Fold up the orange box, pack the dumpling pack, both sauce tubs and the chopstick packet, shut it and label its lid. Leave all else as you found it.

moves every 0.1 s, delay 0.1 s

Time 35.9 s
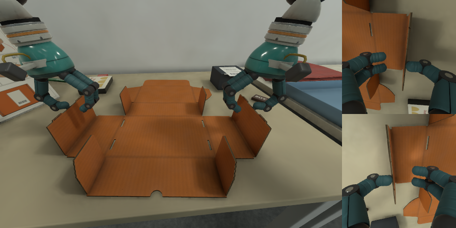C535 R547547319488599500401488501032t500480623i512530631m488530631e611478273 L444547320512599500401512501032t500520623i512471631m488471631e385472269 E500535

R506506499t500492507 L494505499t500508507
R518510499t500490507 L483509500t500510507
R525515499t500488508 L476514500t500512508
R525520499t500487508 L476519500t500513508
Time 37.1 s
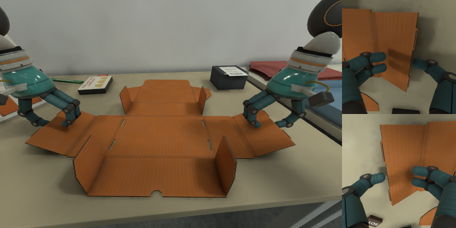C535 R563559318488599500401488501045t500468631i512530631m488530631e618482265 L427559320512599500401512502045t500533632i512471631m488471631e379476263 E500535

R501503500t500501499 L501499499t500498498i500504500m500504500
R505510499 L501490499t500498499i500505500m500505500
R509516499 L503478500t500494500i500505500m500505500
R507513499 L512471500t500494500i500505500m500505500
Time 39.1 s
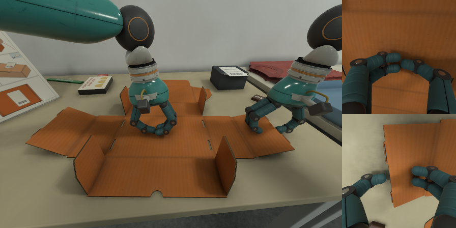C535 R565563318488599500401488501043t500469630i512529631m488530631e618484264 L491565319512599494401512501000t500510630i512495631m488495631e421488287 E500535

L500514499t500501501
L500517499t500497498i500505497m500504498e502506500
L499519499t500493496i500508496m500508497e502506500
Lt500489494i500511494m500510495e501508499
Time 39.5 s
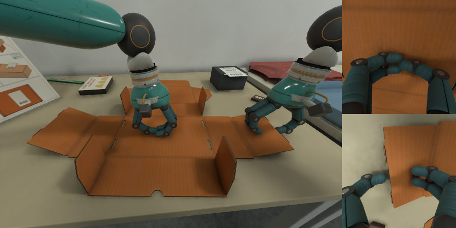C535 R565564318488599500401488501043t500469630i512529631m488530631e618484265 L492567320512599496401512501000t500507626i512497629m488497628e422489287 E500535

Lm500509497
Lt500491496i500507496
Li500506497
Ri500501500
hold
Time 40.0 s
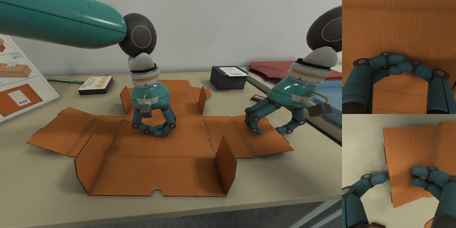C535 R565564318488599500401488501043t500469630i512529631m488530631e618484265 L491567320511599496401511501000t500505624i512501627m488500626e423488287 E500535

R500499503
R501498505
R501498505
Rm500499500
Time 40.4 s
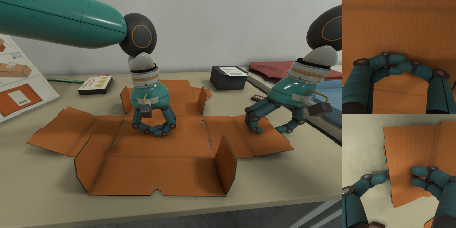C535 R565563318488599500401488501043t500469630i512530631m488530631e618484265 L491567320511599496401511501000t500505624i512501627m488500626e423488287 E500535

hold
Lm500506498
R500500502t500502500i500498500m500498500
R497500502t500506500i500495500m500495500
R492500502m500495500e496497504
R487498502i500495500m500495500
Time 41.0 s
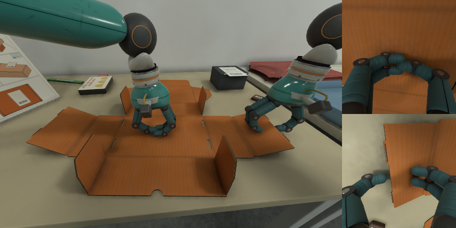C535 R565563319488599500401488501040t500471630i512528631m488528631e618484265 L491567320511599496401511501000t500505624i512501627m488500626e423488287 E500535

R484495502t500502500i500495500m500495500
R484492502t500502500i500495500m500495500
R485489502t500502500i500495500m500495500
R485489502t500503500i500495500m500495500
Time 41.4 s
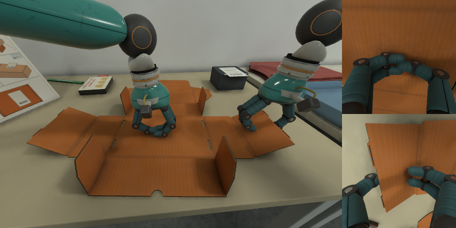C535 R559561319488599500401488501030t500475630i512522630m488522631e615483268 L491567320511599496401511501000t500505624i512501627m488500626e423488287 E500535

R486489502t500504500i500495500m500495500
R489491502t500499500i500495500m500495500
R492494502i500495500m500495500
R495497502i500495500m500495500
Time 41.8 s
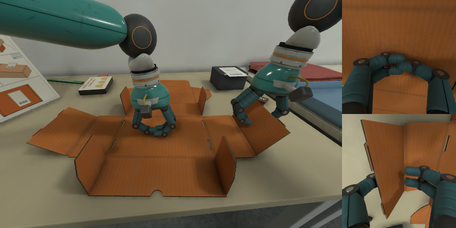C535 R553556319488599500401488501022t500478630i512517630m488516631e613482270 L491567320511599496401511501000t500505624i512501627m488500626e423488287 E500535

R497499502500500499500i500495500m500495500
Ri500495500m500495500
R499500502i500495500m500495500
R499500502i500495500m500495500
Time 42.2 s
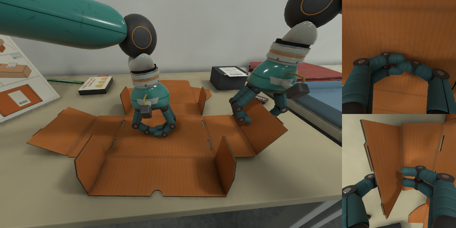C535 R552555319489599500401489501019t500475630i512511631m488511631e612482271 L491567320511599496401511501000t500505624i512501627m488500626e423488287 E500535

R498500502500500499500i500495500m500495500
Rt500505499i500500499m500500499
R498501501t500508498i500499499m500499499
R499500501499500499500t500511496i500497497m500497497
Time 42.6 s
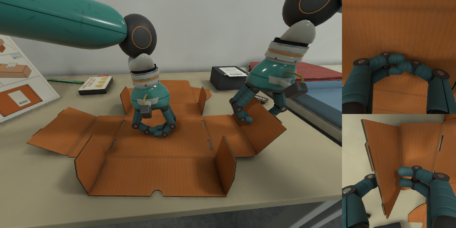C535 R551555319490599501401490501014t500475630i512506630m488506631e612482272 L491567320511599496401511501000t500505624i512501627m488500626e423488287 E500535

R499500502t500512494i500494496m500494496
R498500502t500509496i500495497
Rt500508497i500494498m500494498
R499500502500500499500t500506499m500494499
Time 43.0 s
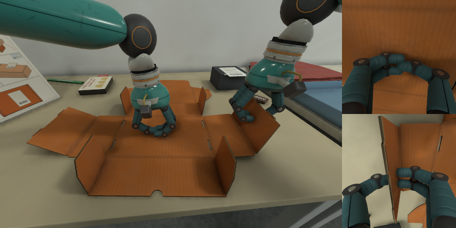C535 R550554319490600500400490501000t500486626i512503627m488503628e611482272 L491567320511599496401511501000t500505624i512501627m488500626e423488287 E500535

R499501502t500506498m500494498
R499501502t500507497i500494497m500493497
Rt500508496i500493497m500492496
hold
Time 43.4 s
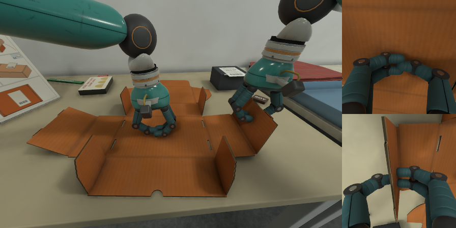C535 R550554319491600500400491501000t500487627i512503629m488503629e611482273 L491567320511599496401511501000t500505624i512501627m488500626e423488287 E500535

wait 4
R501503501
hold
hold
R500502501
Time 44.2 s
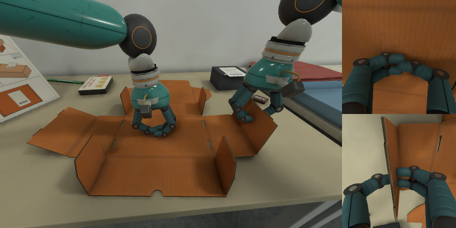C535 R550554319491600500400491501000t500486628i512502629m488502630e611482272 L491567320511599496401511501000t500505624i512501627m488500626e423488287 E500535

R498499501500500499500
R495496501500500498500
R491491501500499497500
R489488501499500496500
R487486501499500495500
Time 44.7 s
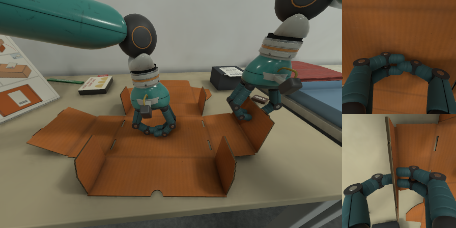C535 R548552319494600500400494501000t500486628i512502629m488502630e609481274 L491567320510599496401511501000t500505624i512501627m488500626e423488287 E500535

R484484501500500494500
R481483501500500494500
R479483501500500495500
R476485501499500495500
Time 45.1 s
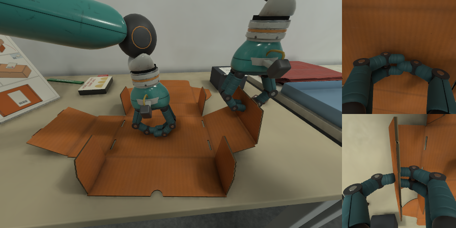C535 R542545319502600500400502501000t500486628i512502630m488502630e602477279 L491567320510599496401511501000t500505624i512501627m488500626e423488287 E500535

R474487501499500495500
R472490501500500496500
R472493500500500496500e472494513
R476496500500500496500e475494511
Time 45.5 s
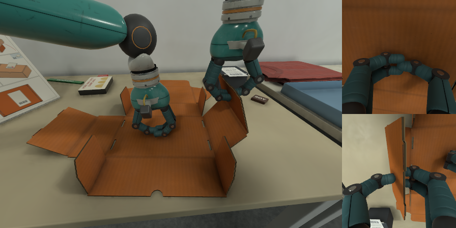C535 R533539319510600500400510501000t500485628i512503631m488503631e592475285 L491567320511599496401511501000t500505624i512501627m488500626e423488287 E500535

R481498500
R489500500499500499500t500509497i500491494m500491493
hold
hold
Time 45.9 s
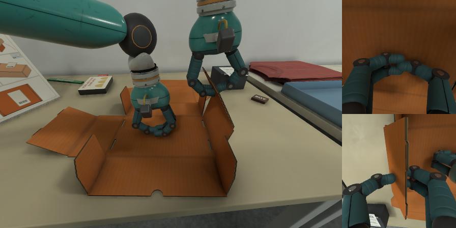C535 R525536319515599500401515501000t500486628i512503631m488503631e583473289 L491567320511599496401511501000t500505624i512501627m488500626e423488287 E500535

R499503500
Rt500506498i500493496m500493495
R500502500t500502499i500498498m500497498
R501502501t500499500i500501500m500501500
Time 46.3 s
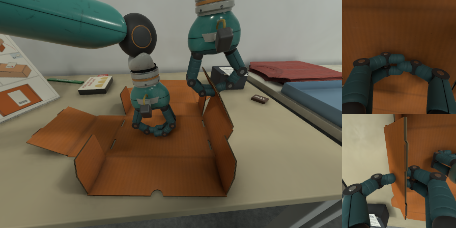C535 R525536319515599500401515502001t500485628i512503631m488503631e583472289 L491567320511599496401511501000t500505624i512501627m488500626e423488287 E500535

R503502501t500498500i500502500m500502500
R505501501t500497500i500504500m500504500
R506500502500500500500t500496501i500505500m500505500
R506499503t500488501i500515500m500515500
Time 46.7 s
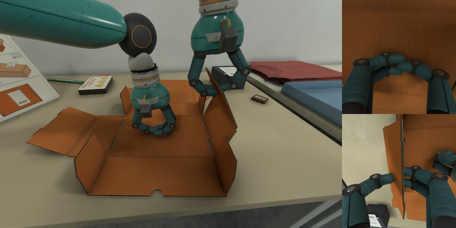C535 R527536319515599500401515501006t500483628i512506631m488505631e584472288 L491567320511599496401511501000t500505624i512501627m488500626e423488287 E500535

R507496502t500479502i500517499m500519499
R508492502t500477504i500516500
R511486501t500481503i500514500m500514500
R512484497499500501500t500492502
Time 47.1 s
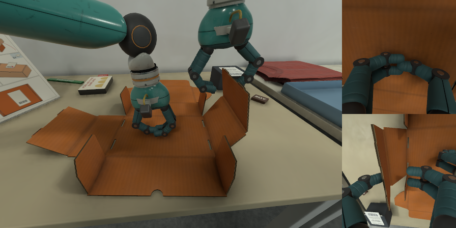C535 R530533319515599500401515501044t500461632i512522631m488523630e587471288 L491567320511599496401511501000t500505624i512501627m488500626e423488287 E500535

R511489485497500505500t500503501
R507497472496500509500t500508500
R503506459494500513500t500510497
R499513451493500515500t500509497
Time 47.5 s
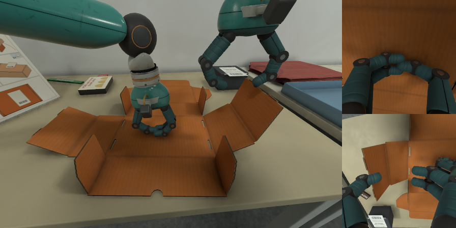C535 R533529310505600497400505501050t500462633i512529631m488529631e596469284 L491567320511599496401511501000t500505624i512501627m488500626e423488287 E500535

R491518450492500514500e525515483
R483520452491499511500
R475523455491499509500
R471524459492499507500
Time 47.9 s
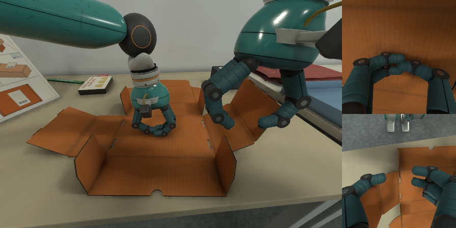C535 R528536287487598485401486501043t500469630i512529631m488529631e607476277 L491567320511599496401511501000t500505624i512501627m488500626e423488287 E500535

R474521466493499505500
R480516474494499504500
R489509487
hold
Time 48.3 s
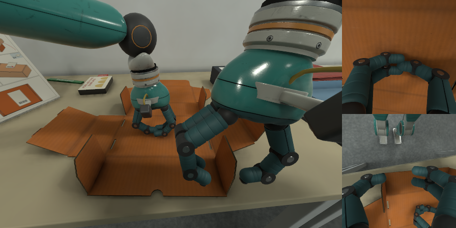C535 R517544273480595476402480501043t500469630i512529631m488529631e603486277 L491567320511599496401511501000t500505624i512501627m488500626e423488287 E500535

hold
hold
R500512503
R500524504
R499533504
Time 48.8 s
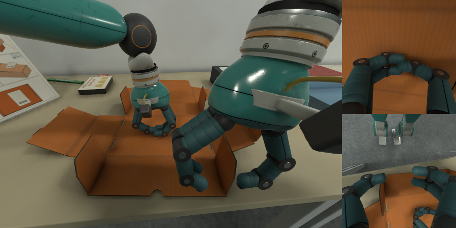C535 R517546273480595476402479501043t500469630i512529631m488529631e602488277 L491567320511599496401511501000t500505624i512501627m488500626e423488287 E500535

R499535506
R500522509500500501500
R500504514501500502500
R500494515501500502500
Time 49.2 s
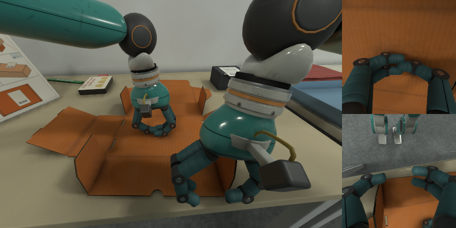C535 R517558275479595476402479501043t500469630i512529631m488529631e601494275 L491567320511599496401511501000t500505624i512501627m488500626e423488287 E500535

R501491514501500503500
R501489514502501504500
R501487515503501504500t500501499
R500487517503500504500
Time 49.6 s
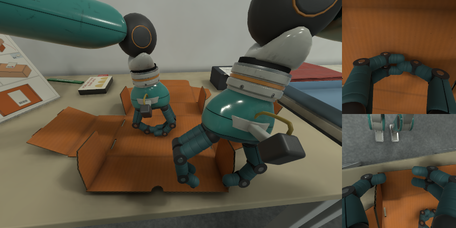C535 R517554279475594478403475501043t500469630i512529631m488529631e603492275 L491567320511599496401511501000t500505624i512501627m488500626e423488288 E500535

R500487519503500505500
R501487520503500506500
R501487522503500506500
R501490524503500506500
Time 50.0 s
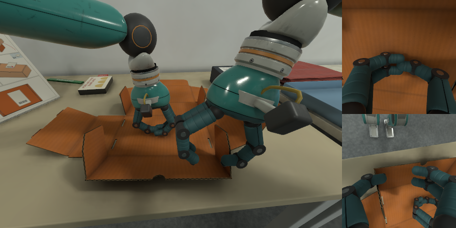C535 R517548285468593482405468501042t500470629i512529631m488529631e606490274 L492567321511599496401511501000t500505624i512501627m488500626e423488287 E500535

R500492527504501506500
R501495528504501505500
R501498528504500505500t500498502e502497500
R501501527503500504500t500497503
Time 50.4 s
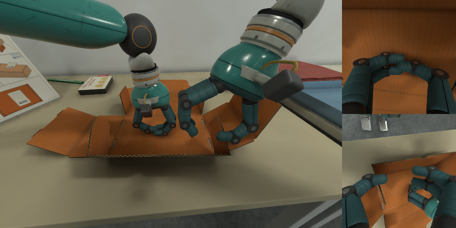C535 R517543294461591488408461502040t500472628i512529631m488529631e607488274 L492567321511599496401511501000t500505624i512501627m488500626e423488287 E500535

R501504526503501502500t500496503
R500507523503501502500t500495503
R500508520503501501500t500494503
R500508514t500494503
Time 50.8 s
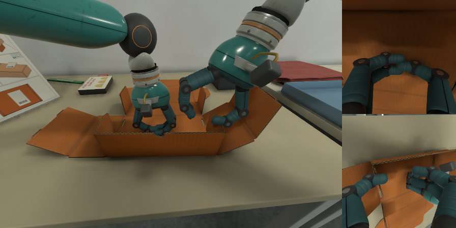C535 R517543305458591493409458501040t500472628i512529631m488529631e606487275 L492567321511599496401511501000t500505624i512501627m488500626e423488287 E500535

R500505508t500494503
R500498504
R500490502t500495503
R500485506501500502500
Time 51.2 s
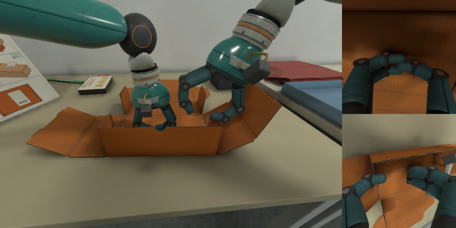C535 R517543308459591494409459501044t500469630i512529631m488529631e605487275 L492567321511599496401511501000t500505624i512501627m488500626e423488288 E500535

R500485513503501501500
R500490526506503501500t500500499
R500495540509504501500t500502499
R500500551511505501500t500503498
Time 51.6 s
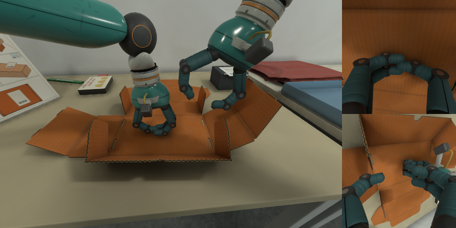C535 R517536314458591500409458501046t500466632i512529631m488529631e605484276 L492567321511599496401511501000t500505624i512501627m488500626e423488287 E500535

R500503557512506501500t500503499
R500506559513506498500t500502499e481499510
R500509559515506495500e476497513
R499512559516506490500
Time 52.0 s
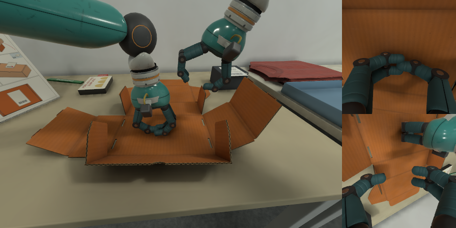C535 R517537337459589519409458501043t500469630i512529631m488529631e599485280 L491567320511599496401511501000t500505624i512501627m488500626e423488287 E500535

R500517556516506486500 Lt500492497
R499515548515505486500
R500512536511504489500
R500507520506503494500
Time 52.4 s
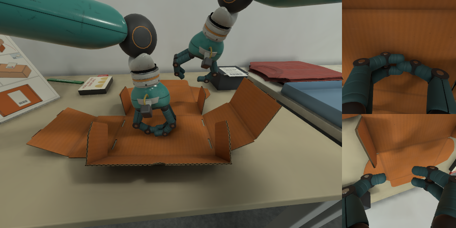C535 R518543361476588541403474500043t500469630i512530631m488529631e585484286 L492567320511599496401511501000t500505624i512501627m488500626e423488287 E500535

R500503507503501498500
hold
hold
hold
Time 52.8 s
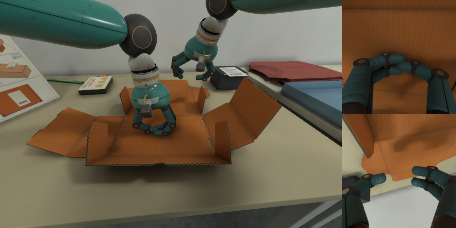C535 R518544366482586547402479500043t500469630i512530631m488529631e581485287 L492567320511599496401511501000t500505624i512501627m488500626e423488287 E500535

hold
hold
R500503501
hold
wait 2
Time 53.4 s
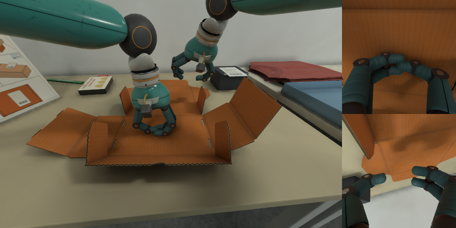C535 R518544366482586547402479501043t500469630i512530631m488529631e581485287 L492567320511599496401511501000t500505624i512501627m488500626e423488287 E500535

R499512502
R498523502
R498534501499499500500
R497535500500498500500
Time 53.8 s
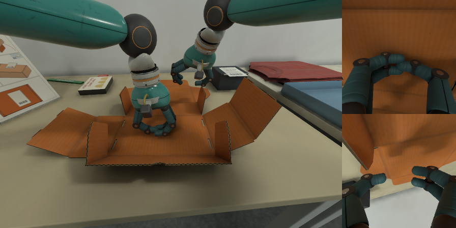C535 R517550366482586547402479500043t500469630i512530631m488529631e579487287 L492567320511599496401511501000t500505624i512501627m488500626e423488287 E500535

R498522495
R499504490499499501500
R502494489498499502500
R501491488497499503500
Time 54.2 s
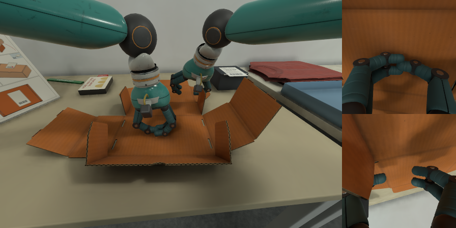C535 R517557363480587546402478499043t500469630i512530631m488529631e579492285 L492567320511599496401511501000t500505624i512501627m488500626e423488287 E500535

R500489488496500504500
R500489487496500505500e514493498
R500490485496500505500e516493498
R500490483495500505500t500501499e516495496
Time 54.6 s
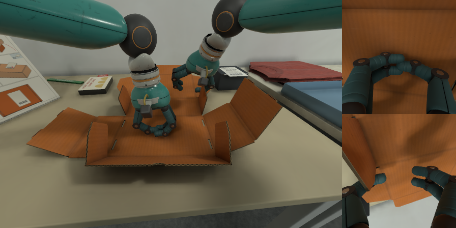C535 R517551358474587543404472498043t500469630i512530631m488529631e585490284 L492567320511599496401511501000t500505624i512501627m488500626e423488287 E500535

R500490481494499506500
R501491479494499506500
R501493476494500506500
R500495475494500506500
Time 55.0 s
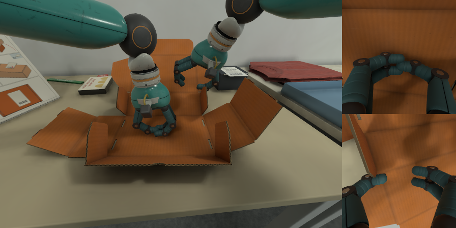C535 R517545351466587537406465497041t500471629i512530631m488529631e592487282 L492567320511599496401511501000t500505624i512501627m488500626e423488287 E500535

R500499474494499506500t500498501
R501502474494499504500
R501505474494499503500t500497502
R500508475494498502500
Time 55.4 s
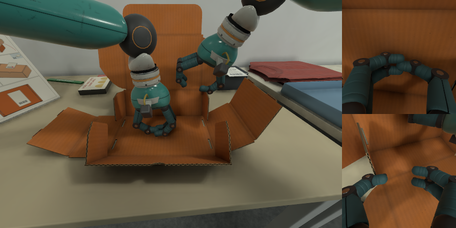C535 R517542340460587530409459498041t500472628i512530631m488529631e599487279 L492567320511599496401511501000t500505624i512501627m488500626e423488287 E500535

R501511480495499501500t500496503
R501512485496499501500
R501513492t500495503
R500513497
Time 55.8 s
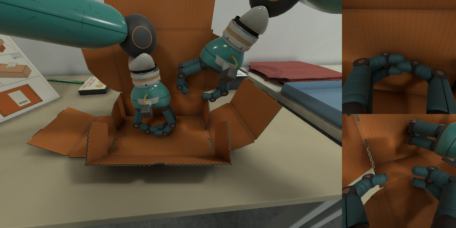C535 R517544332459588525409458498040t500472628i512530631m488529631e602488277 L492567320511599496401511501000t500505624i512501627m488500626e423488287 E500535

R500514498t500494503
hold
Rt500493504
Rt500492505
L499515497
Rt500491505 L500510497
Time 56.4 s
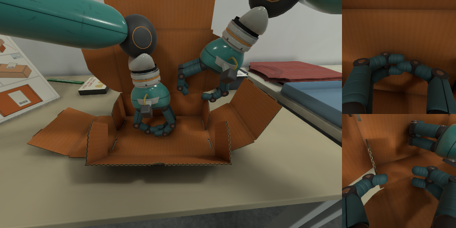C535 R517544332460588525409459498040t500472628i512530631m488529631e602488277 L492567321511599496401511501000t500505624i512501627m488500626e423488287 E500535

L500502496
Rt500490505 L500489493
L499474489499499498500t500492496
Rt500489506 L494459487496496495500t500491495m500507496
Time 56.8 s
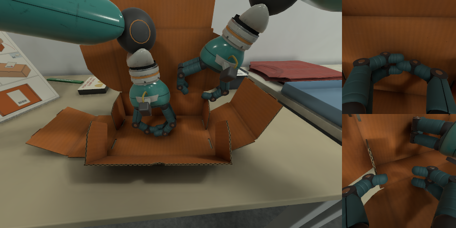C535 R517543332460588525409459498040t500472628i512530631m488529631e602487277 L492563318511599495401512501000t500504626i512500628m488500628e422487287 E500535

L488456484490491491500
Rt500489505 L484456485485485485500m500507496
L482461487481481481500t500493496i500506496m500506497e456496480
L483472489478479478500e458505476
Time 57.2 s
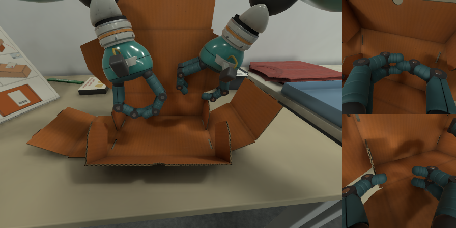C535 R517543332460588525409459498042t500470629i512530631m488529631e602487277 L487544311530594484405527482000t500503626i512500628m488500628e408481284 E500535

L484482489477479477500
Rt500490504 L484490490477478477500t500496498i500503498m500504498
R501515498 L485493490477478478500t500499500i500500499m500501500
L486496490477478477500t500503502i500498501m500498501
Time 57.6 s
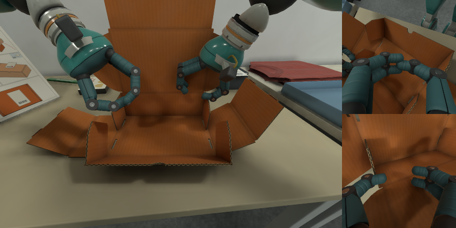C535 R517543332460588525409459498042t500470629i512530631m488529631e602487277 L481535306566570472430542442000t500504627i512499629m488499629e391486272 E500535

Rt500490504 L487497490478477477500t500504502i500497501m500497501
L491499491478477477500t500503501
L496502493478478478500i500499500
L502508496479480479500e498544460
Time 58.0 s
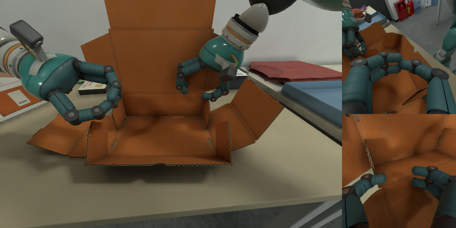C535 R517543332460588525409459498043t500469629i512530631m488529631e602487277 L477533301592534482470535411000t500507628i512496630m488497630e380497255 E500535

L505512497482482481500t500498499i500502499m500502499e509553459
L505517498487487486500t500492495i500507496m500506496e513546466
L503518500492492492500t500488492i500510494m500510494e512530478
L502518501495496496500t500490494e508517490
